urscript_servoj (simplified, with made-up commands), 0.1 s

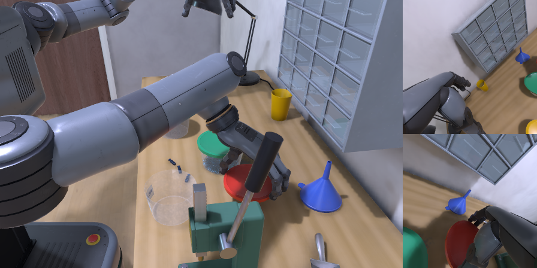R joints 77 50 -69 89 -130 83 -98, 637 -105 63, 4 -2 -100, 91 -42 5, 96, tips 17 -21 117, 29 101 125, 6 101 124, -17 95 121. L joints 52 74 -13 120 75 -100 47, 543 274 314, 0 0 -100, -100 0 0, 96, tips 17 13 122, 29 -106 123, 6 -107 125, -18 -107 121. Torso joints 396. Camera 539 -606 491, -2 84 -54, 100 1 -1
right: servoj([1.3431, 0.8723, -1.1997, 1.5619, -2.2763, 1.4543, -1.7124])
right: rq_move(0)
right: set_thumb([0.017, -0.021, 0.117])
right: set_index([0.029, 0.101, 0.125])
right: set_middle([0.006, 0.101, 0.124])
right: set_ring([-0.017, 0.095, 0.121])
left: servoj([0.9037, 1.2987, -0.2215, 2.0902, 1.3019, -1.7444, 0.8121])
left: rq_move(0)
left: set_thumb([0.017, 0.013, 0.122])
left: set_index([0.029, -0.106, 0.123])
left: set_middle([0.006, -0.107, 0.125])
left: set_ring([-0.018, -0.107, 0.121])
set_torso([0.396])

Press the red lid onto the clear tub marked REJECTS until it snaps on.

right: servoj([1.3717, 0.9585, -1.1816, 1.7219, -2.2376, 1.5436, -1.6714])
right: rq_move(14)
right: set_thumb([0.016, -0.019, 0.118])
right: set_index([0.029, 0.100, 0.125])
right: set_middle([0.006, 0.098, 0.124])
